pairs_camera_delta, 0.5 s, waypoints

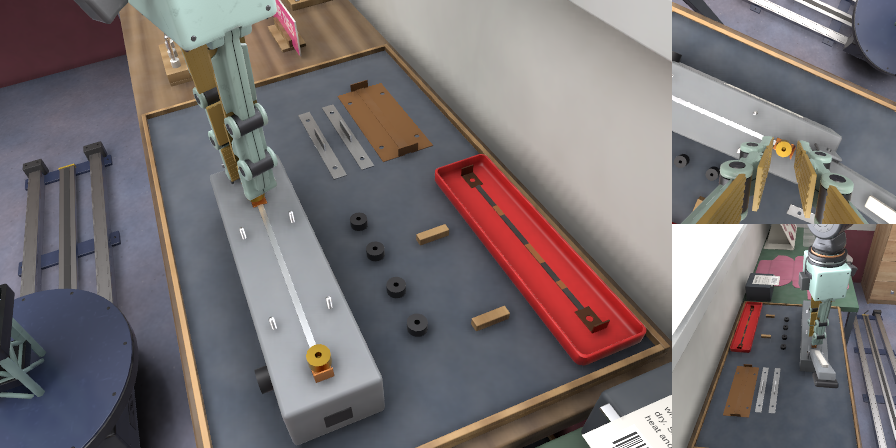R -91 -60 550, 11 69 72, -58 -54 61, 28. Camera 1245, -11 -68 -72

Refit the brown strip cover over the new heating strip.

position x=+32 y=-19 z=-5 rotation rx=-3.4 ry=-23.6 rz=-24.5 grip=+16
